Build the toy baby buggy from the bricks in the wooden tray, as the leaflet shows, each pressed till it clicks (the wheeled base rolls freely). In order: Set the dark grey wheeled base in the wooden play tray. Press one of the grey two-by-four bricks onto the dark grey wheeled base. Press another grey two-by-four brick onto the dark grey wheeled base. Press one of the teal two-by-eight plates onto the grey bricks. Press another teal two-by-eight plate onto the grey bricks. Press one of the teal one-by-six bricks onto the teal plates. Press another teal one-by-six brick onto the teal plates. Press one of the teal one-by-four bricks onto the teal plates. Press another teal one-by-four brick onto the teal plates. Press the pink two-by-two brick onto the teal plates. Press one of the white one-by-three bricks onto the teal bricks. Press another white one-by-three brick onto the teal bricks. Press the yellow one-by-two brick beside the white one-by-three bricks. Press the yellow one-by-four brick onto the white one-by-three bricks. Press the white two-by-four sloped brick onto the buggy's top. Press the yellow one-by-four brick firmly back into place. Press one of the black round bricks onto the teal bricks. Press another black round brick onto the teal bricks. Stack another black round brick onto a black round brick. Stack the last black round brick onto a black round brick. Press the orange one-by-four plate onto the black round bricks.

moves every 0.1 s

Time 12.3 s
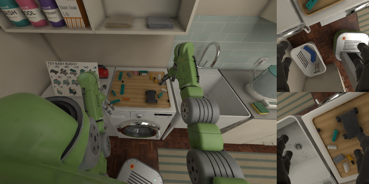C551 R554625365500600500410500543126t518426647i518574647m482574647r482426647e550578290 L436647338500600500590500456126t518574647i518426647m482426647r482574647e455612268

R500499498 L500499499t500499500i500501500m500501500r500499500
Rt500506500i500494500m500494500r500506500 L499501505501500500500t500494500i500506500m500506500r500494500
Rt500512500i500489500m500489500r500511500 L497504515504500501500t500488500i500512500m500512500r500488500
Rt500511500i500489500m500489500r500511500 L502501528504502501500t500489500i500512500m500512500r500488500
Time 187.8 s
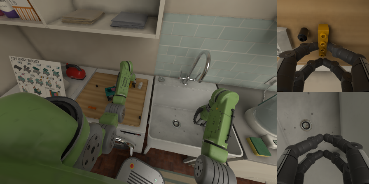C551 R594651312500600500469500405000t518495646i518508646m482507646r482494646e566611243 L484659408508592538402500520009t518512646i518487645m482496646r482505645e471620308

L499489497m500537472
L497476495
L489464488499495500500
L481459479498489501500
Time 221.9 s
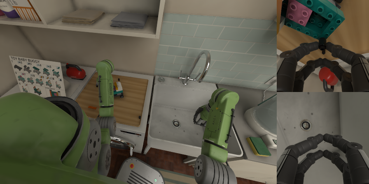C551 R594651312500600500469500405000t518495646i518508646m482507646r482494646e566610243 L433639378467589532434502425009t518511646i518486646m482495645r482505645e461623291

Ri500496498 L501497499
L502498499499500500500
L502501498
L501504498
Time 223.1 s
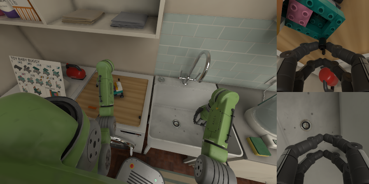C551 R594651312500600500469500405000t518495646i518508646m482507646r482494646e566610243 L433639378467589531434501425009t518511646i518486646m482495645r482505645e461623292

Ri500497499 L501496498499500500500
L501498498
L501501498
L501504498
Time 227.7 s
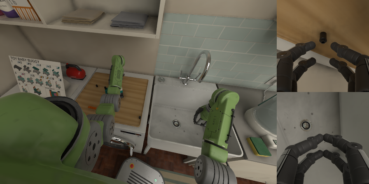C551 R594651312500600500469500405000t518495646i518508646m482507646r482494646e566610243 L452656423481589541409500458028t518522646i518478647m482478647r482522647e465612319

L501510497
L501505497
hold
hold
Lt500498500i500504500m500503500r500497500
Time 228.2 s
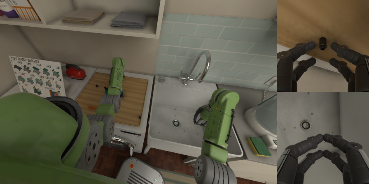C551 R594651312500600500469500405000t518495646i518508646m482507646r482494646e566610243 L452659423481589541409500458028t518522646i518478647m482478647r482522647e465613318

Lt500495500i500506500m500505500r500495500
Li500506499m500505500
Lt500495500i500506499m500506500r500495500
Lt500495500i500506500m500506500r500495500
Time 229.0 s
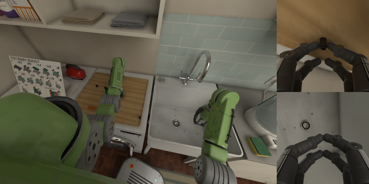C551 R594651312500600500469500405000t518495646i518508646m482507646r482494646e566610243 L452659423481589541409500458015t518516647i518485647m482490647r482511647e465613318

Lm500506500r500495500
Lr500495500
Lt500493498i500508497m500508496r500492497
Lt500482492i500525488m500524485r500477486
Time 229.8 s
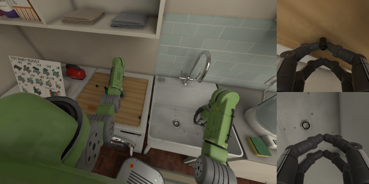C551 R594651312500600500469500405000t518495646i518508646m482507646r482494646e566610243 L452659423481589541409500458009t518512646i518488646m482496646r482506645e465613318

Lt500473484
hold
L501497497
L500486495
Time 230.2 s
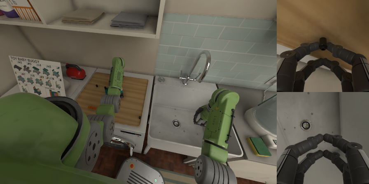C551 R594651312500600500469500405000t518495646i518508646m482507646r482494646e566610243 L452658422481589541409500458009t518512646i518488646m482496646r482506645e465613318

L498474489500498500500
L494465475499489499500
L490463459497480498500
L487465447496474498500
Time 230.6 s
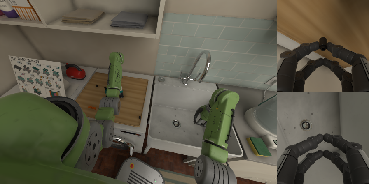C551 R594651312500600500469500405000t518495646i518508646m482507646r482494646e566610243 L449644410476590536419501442009t518512646i518488646m482496646r482506645e465614315

L486470442496472499500
L485474439496471500500
L485477438497470501500
L485481438498469502500
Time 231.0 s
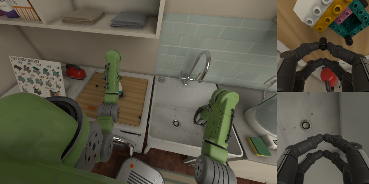C551 R594651312500600500469500405000t518495646i518508646m482507646r482494646e566610243 L442634389466591523444500417009t518512646i518488646m482496646r482506645e465614305

L485485440498471503500
L487492448498475504500
L490500460499480504500
L495507475499488503500
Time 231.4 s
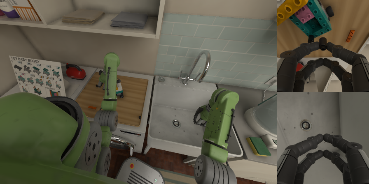C551 R594650312500600500469500405000t518495646i518508646m482507646r482494646e566610243 L436631368457590509476498403009t518512646i518488646m482496646r482506645e464612294

L498510488
hold
L501502498
hold
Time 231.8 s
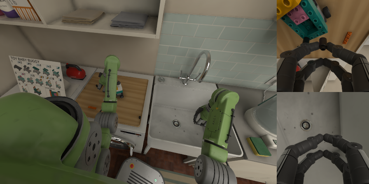C551 R594651312500600500469500405000t518495646i518508646m482507646r482494646e566610243 L436633366455589506480497402009t518512646i518488646m482496646r482506645e464613291

hold
hold
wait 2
L502499498
hold
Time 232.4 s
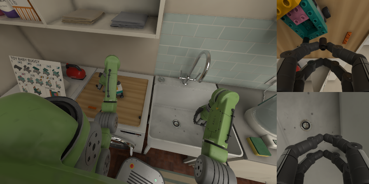C551 R594651312500600500469500405000t518495646i518508646m482507646r482494646e566610243 L436633366455589506480497402009t518512646i518488646m482496646r482506645e464613292

hold
hold
L501505497
L501510496500500499500
L501511497e495510504
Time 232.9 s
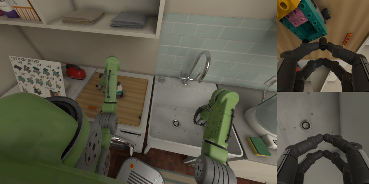C551 R594651312500600500469500405000t518495646i518508646m482507646r482494646e566610243 L436636365456589506480497402009t518512646i518488646m482496646r482506645e464615291

L501509498e495506503
L501509498e496505503
L501507497
L501504497
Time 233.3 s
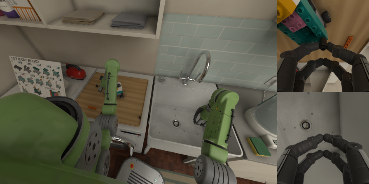C551 R594651312500600500469500405000t518495646i518508646m482507646r482494646e566611243 L436640365456590506480497402009t518512645i518488646m482496646r482506645e464616290

hold
hold
L502503498
L502505498
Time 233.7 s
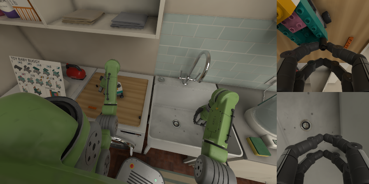C551 R594651312500600500469500405000t518495646i518508646m482507646r482494646e566611243 L436640365456590506481497402009t518512645i518488646m482496646r482506645e464617290

hold
hold
hold
L501501497
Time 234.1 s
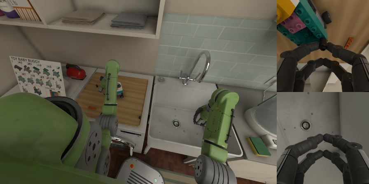C551 R594651312500600500469500405000t518495646i518508646m482507646r482494646e566611243 L436640366456590506480497402008t518512645i518488646m482496646r482506645e464617290

L501499497t501480490i499532482m500530480r500470481
Lt500493497i500512496m500511495r500489495
Lt500501500i500500501m500499500r500501500
Li500499500
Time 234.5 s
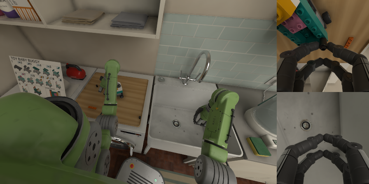C551 R594651312500600500469500405000t518495646i518508646m482507646r482494646e566611243 L436640365456590506480497402012t518514646i518486647m482495646r482508646e464617290

Lt500501499i500499499m500499499r500501499
Lt500502499i500498499m500499499r500501499
Lt500506500i500495500m500494500r500507500
Lt500507501i500492501m500487501r500511501
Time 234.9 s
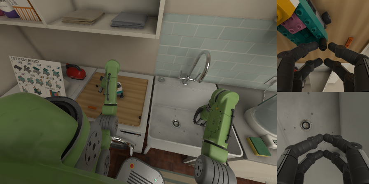C551 R594651312500600500469500405000t518495646i518508646m482507646r482494646e566611243 L436640365456590506480497402020t518518645i518483646m482491646r482511646e464617290

Lt500505501i500491501r500510501
Lt500501501i500496501m500491501
L501497498i500501500m500496500r500503500
L502489499m500498500
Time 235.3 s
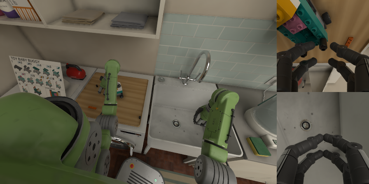C551 R594651312500600500469500405000t518495646i518508646m482507646r482494646e566611243 L436640365456590506480497402027t518521647i518478647m482480647r482520646e464617290

Ri500496498 L503480501501500499500t500501500i500501500m500497500r500503500
L509473507507500493500m500498500r500502500
L515471513514500485500
L521476521520501478500
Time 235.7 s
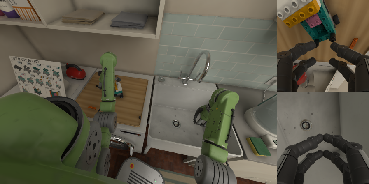C551 R594651312500600500469500405000t518495646i518508646m482507646r482494646e566611243 L440629370469593518481513403027t518522647i518478647m482478647r482522646e463613292

L524484525522501476500
L521491522519501478500
L516495515514500483500
L509497507508500491500
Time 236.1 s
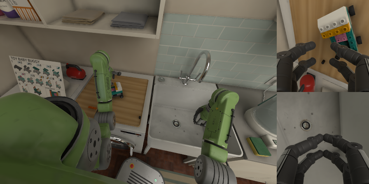C551 R594651312500600500469500405000t518495646i518508646m482507646r482494646e566611243 L449626380495591541488540409027t518522647i518478647m482478647r482522646e460621297

hold
hold
Ri500497499 Le494486489
hold
L501500498
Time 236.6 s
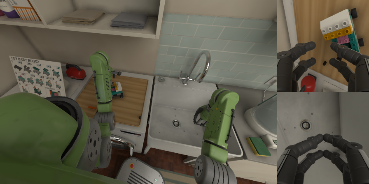C551 R594651312500600500469500405000t518495646i518508646m482507646r482494646e566611243 L449626380496591542488541410027t518522647i518478647m482478647r482522646e459623298

hold
B495505500
B487512500
B476522500
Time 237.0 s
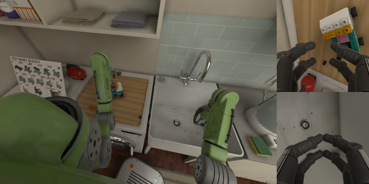C551 R593651311499600500469500405000t518495646i518508646m482507646r482494646e564610242 L448626380496591542488541410027t518522647i518478647m482478647r482522646e457622296

B468530500
B460537500
B455541500
B452544500
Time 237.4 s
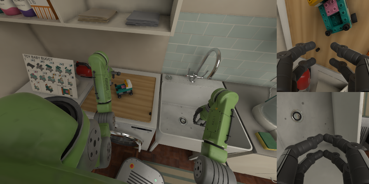C551 R594650312500600500469500405000t518495646i518508646m482507646r482494646e565610243 L448626380496591542488541410027t518522647i518478647m482478647r482522646e459623297

B452545500
B453544500
B457540500
B462535500
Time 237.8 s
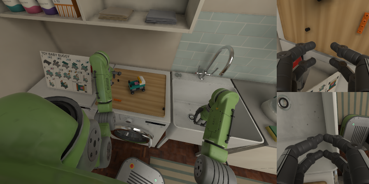C551 R595651312500600500469500405000t518495646i518508646m482507646r482494646e567611243 L449626380496591542488541410027t518522647i518478647m482478647r482522646e460623298

B469528501
L502501502500500500500 B477520501
L502506508 B488511500
hold
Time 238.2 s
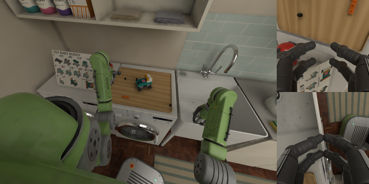C550 R594650316500600501469501405000t518495646i518508646m482507646r482494646e567611251 L449625384497590543488542410027t518522647i518478647m482478647r482522646e459623305

hold
hold
hold
hold
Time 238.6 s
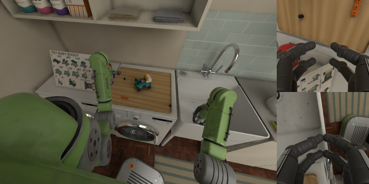C551 R593651314500600500469500405000t518495646i518508646m482507646r482494646e564610247 L447625383496591542488542410027t518522647i518478647m482478647r482522646e456623301

hold
hold
hold
hold
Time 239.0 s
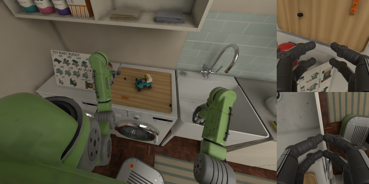C551 R593650315500600500469500405000t518495646i518508646m482507646r482494646e565610248 L448626383497591542488542410027t518522647i518478647m482478647r482522646e458623303

hold
L513501496499504502500
L526503493498509504500
L543506491498515506500
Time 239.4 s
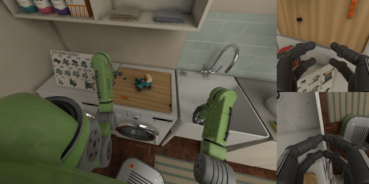C551 R593650315500600500469500405000t518495646i518508646m482507646r482494646e565610248 L452626382497591541482540410027t518522647i518478647m482478647r482522646e460623301

L555508489497519508500
L562509487496521508500
L563510486496522508500
L563511486496523508500
